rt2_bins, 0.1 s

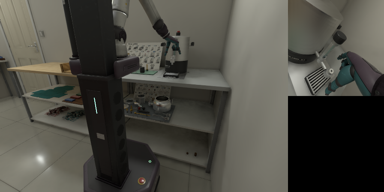R 489 -228 963, 5 -4 -100, 50 -86 6, 72, tips 15 -12 123, 15 106 123, 6 43 74, -10 40 66, -22 39 59. Base. Camera -598 -419 1044, 86 35 -37, 37 -93 -2

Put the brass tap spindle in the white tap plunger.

0 128 136 129 128 128 126 126 128 130 128 128 128 128 128 128 128 128 128 128 128 128 128 128 128 128
